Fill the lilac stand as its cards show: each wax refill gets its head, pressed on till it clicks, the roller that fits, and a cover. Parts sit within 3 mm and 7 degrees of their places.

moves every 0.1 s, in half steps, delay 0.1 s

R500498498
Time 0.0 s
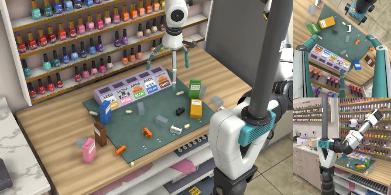C542 R532728536500600500419500441175t500404700i583548700m417548700e618639551

R498498496
R497500492498498502500
R494500485495496506500
R488502477489494509500e511510509
R483504468485492512500e517510510
R476504457480490518500e519516514
R471502449477488524500e524522519
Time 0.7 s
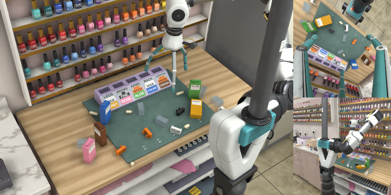C542 R530729532495600493422491438175t500404700i583548700m417548700e620640553

R466498442473486529500e530526521
R460492437470486535500e534530522
R455484435468488539500e538534524
R450474436467490545500e540538524
R446464440467494549500e545542527
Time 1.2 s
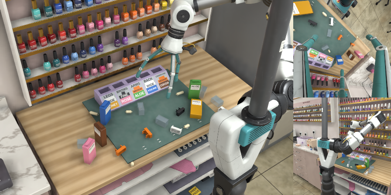C542 R520728518474592472434461436175t500404700i583548700m417548700e626645556

R445454446466498553500e549546527
R442442460468504557500e555552528
R442434478470510559500e560554526
R444428498473518562500e562560525
R449428523476528560500e566560521
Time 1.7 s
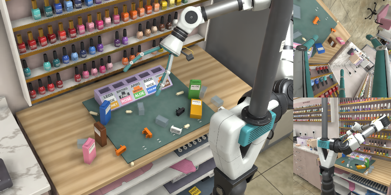C542 R506715509441566453456425450175t500404700i583548700m417548700e636654561

R456432550480538556500e568566519
R466442577485546549500e567566515
R473456598488554541500e563570515
R477470606487556529500e547568515
R476488596486550515500e524560517
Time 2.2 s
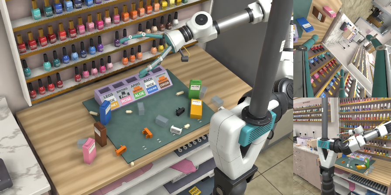C542 R495700524411533469476407471175t500404700i583548700m417548700e648666564

R472504573482540502500e502558520
R467518549479530492500e486550523
R469536529477524486500e472546521
R474552513478518478500e468544521
R484566498477512473500e472544519
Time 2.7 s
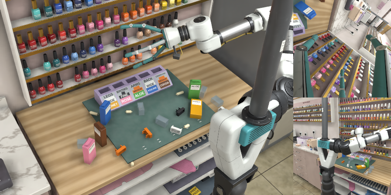C542 R489703539406532489469405491175t500404700i583548700m417548700e644676569

R494578483477506467500e472548519
R503590468478500463500e470550517
R515594453480494462500e472544513
R526594444486488458500e475538511
R540584450501482456500e475530509
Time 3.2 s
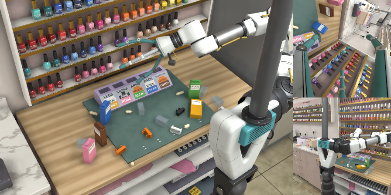C542 R490722534416552484446416507175t500404700i583548700m417548700e637685572

R550572465519474452500e471514507
R559552490537466452500e474494503
R567528509547460453500e474476499
R572512520551454455500e474470497
R574500524547452457500e476466495
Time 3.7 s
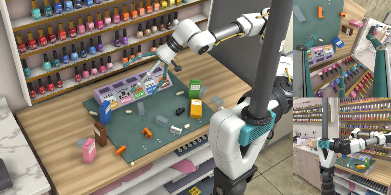C542 R503737531442580482423440478175t500404700i583548700m417548700e631684573

R574490520543450458500e476466495
R575482514536450460500
R575478510530452461500e483470494
R571476510526454465500e483474494
R568474507522456468500e487480495
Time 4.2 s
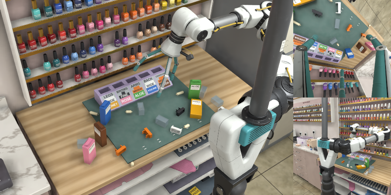C542 R522736536473596492427474437175t500404700i583548700m417548700e627677571

R560472504517458470500e487480495
R554472502513464473500e488482495
R546472501511468477500e492488497
R538476498508474481500e494490497
R530482499506480485500
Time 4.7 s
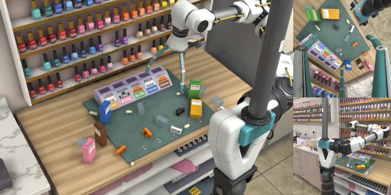C542 R535731538493600498445495417175t500404700i583548700m417548700e624673570

R520486500503486488500
R512490499
R506494497500496496500
hold
hold
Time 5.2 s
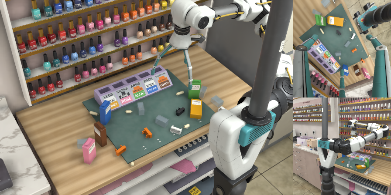C542 R539729538500600500452500412175t500404700i583548700m417548700e623672570

hold
hold
R498498496
R499496494
hold
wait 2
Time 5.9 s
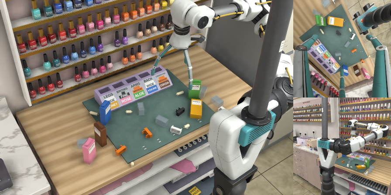C542 R539728538500600500452500412175t500404700i583548700m417548700e623672570

R493488491500504500500
R483478486500510500500
R461462472500526500500
R438454457502542500500
R410448442502562500500
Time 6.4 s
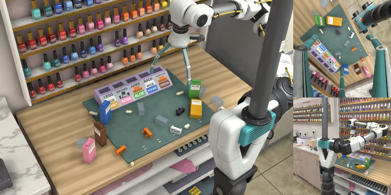C542 R536725535500600499444500417175t500404700i583548700m417548700e617668568

R391450428500576500500e394432455
R378456421500586500500e384428441
R374464418500588500500e384434433
R385484423500582502500
R402504435502570502500
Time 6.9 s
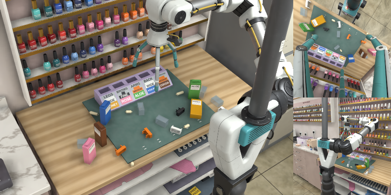C542 R512716520501600500408501461175t500404700i583548700m417548700e592653555

R434520457502550502500
R462526476500528502500
R485518488500512502500
hold
hold
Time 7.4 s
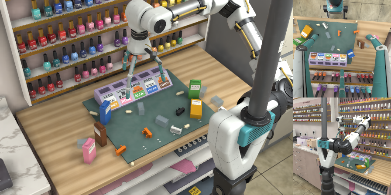C542 R501719513500600500401500489175t500404700i583548700m417548700e584653551

hold
hold
B500503500
B499511500
B497523500
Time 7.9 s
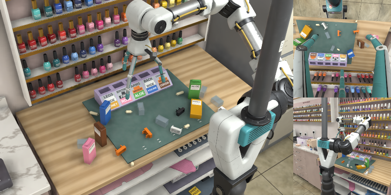C542 R501719513500600500401500489175t500404700i583548700m417548700e582653550

R493500491 B495535500
B494546500
B493554500
B492560500
B491563500
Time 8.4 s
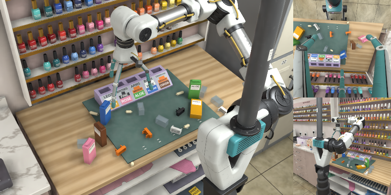C542 R483720497500600500401500488175t500404700i583548700m417548700e562652531

B491564500
B491562500
B492559500
B493555500
B494548500
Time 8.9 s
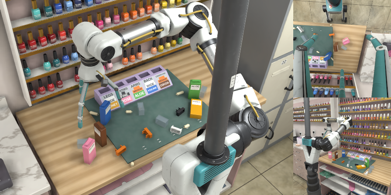C542 R459720473500600501401500488175t500404700i583548700m417548700e540653509

B495539500
B496528500
B498516500
hold
hold
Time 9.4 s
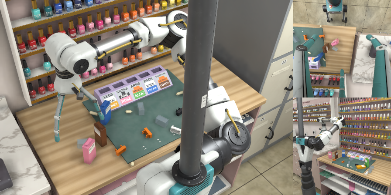C542 R446720461501600501401501489175t500404700i583548700m417548700e532653500

hold
hold
hold
hold
hold
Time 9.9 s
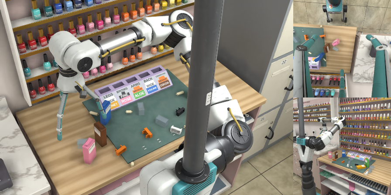C542 R448720462500600500401500488175t500404700i583548700m417548700e531653500

hold
hold
hold
B499498500
B494489500
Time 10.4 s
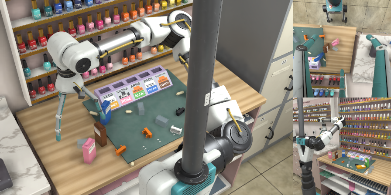C542 R448720462500600500401500489175t500404700i583548700m417548700e531653500

B488477500
B485471501
B488475501
hold
hold
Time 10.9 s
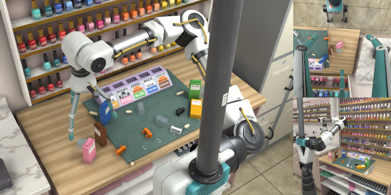C542 R461719465499600500401499488175t500404700i583548700m417548700e544653503

hold
hold
hold
hold
hold
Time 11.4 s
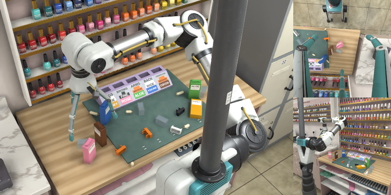C542 R458720463501600501401501488175t500404700i583548700m417548700e541653501

hold
hold
hold
hold
R506490503500504500500
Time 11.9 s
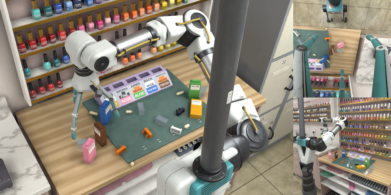C542 R459720464500600500401500488175t500404700i583548700m417548700e542653502

R518482516500508500500t500503500i498499500m502499500
R544480541500520500500t500508500i493496500m507496500
R571486568500532500500t500512500i490494500m510494500
R595498593500542500500t500511500i490494500m510494500e616506547
R611510608500550500500t500511500i490495500m510495500e634510546
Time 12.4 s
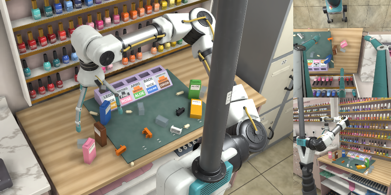C542 R467717472500600500400500501157t500415700i574542700m426542700e555652507

R617520613500552500500t500511500i490495500m510495500e640520543
R619524613500554500500t500511500i491495500m509495500e639526535
R617528613500554498500t500511500i491494500m509494500e636532527
R617530613500554498500t500511500i491494500m509494500e635540520
R617534613500554498500t500511500i490494500m510494500e629546514
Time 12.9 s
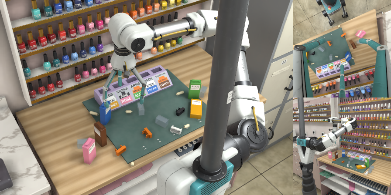C542 R492722497499600500408500539121t500434700i558534700m442534700e585657515

R617536613502552498500t500511500i490494500m510494500e626550507
R617538613502552498500t500511500i490494500m510494500e621552501
R617538613502552498500t500511500i490494500m510494500e613556496
R615540613500554498500t500512500i490494500m510494500e606556491
R615542613500554500500t500512500i490494500m510494500e598558486
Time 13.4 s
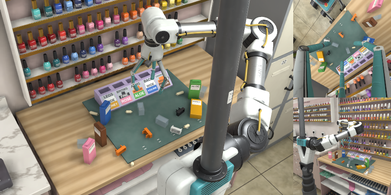C542 R517730522500600500430500572083t500453700i542524700m458524700e610668515

R615544613502552498500t500512500i489494500m511494500e588554483
R615546611502552498500t500501500i498499500m502499500e580558482
R615548611502552498500t500512498i485492497m515492497e570554481
R613550611502552500500t500503500i497499500m503499500e562548481
R613554611502552500500t500503500i497498500m503498500
